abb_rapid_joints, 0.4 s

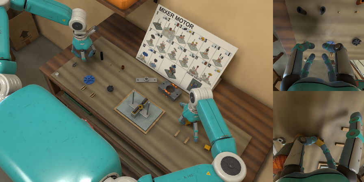R joints 78 56 -75 92 91 -83 -93, 507 -254 35, 0 0 -100, -81 59 0, 16, tips 0 -14 122, 92 0 112, 0 15 122, -90 0 114. L joints 123 72 -124 113 -65 63 3, 424 298 120, 0 0 -100, 71 -71 0, 32, tips 0 23 123, 22 0 123, 0 -22 123, -23 0 123. Torso joints 411. Base. Camera -55 -352 1034, 45 31 -84, 64 -77 6
T_ROB_R: MoveAbsJ [78.4,56.4,-75.0,91.5,90.7,-83.1,-92.9], vmax, fine, tool0;
T_ROB_R: g_MoveTo 15.8;
T_ROB_R: Set_thumb [0.0,-13.8,122.3];
T_ROB_R: Set_index [91.6,0.0,112.1];
T_ROB_R: Set_middle [0.0,15.4,122.4];
T_ROB_R: Set_ring [-89.8,0.0,114.1];
T_ROB_L: MoveAbsJ [123.1,72.0,-124.2,113.2,-65.2,62.8,3.2], vmax, fine, tool0;
T_ROB_L: g_MoveTo 31.7;
T_ROB_L: Set_thumb [0.0,22.6,123.2];
T_ROB_L: Set_index [22.5,0.0,123.0];
T_ROB_L: Set_middle [0.0,-22.4,123.0];
T_ROB_L: Set_ring [-22.6,0.0,123.3];
Set_torso [411.2];
Set_base [0.0,0.0,0.0];

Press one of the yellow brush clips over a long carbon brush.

T_ROB_R: MoveAbsJ [78.7,56.5,-74.9,91.6,90.9,-83.4,-92.8], vmax, fine, tool0;
T_ROB_R: g_MoveTo 1.1;
T_ROB_R: Set_thumb [0.0,6.1,109.1];
T_ROB_R: Set_index [82.7,0.0,118.5];
T_ROB_R: Set_middle [0.0,-13.9,102.0];
T_ROB_R: Set_ring [-84.5,0.0,117.5];
T_ROB_L: Set_thumb [0.0,23.0,123.4];
T_ROB_L: Set_index [22.6,0.0,123.3];
T_ROB_L: Set_middle [0.0,-22.5,123.3];
T_ROB_L: Set_ring [-22.5,0.0,123.5];
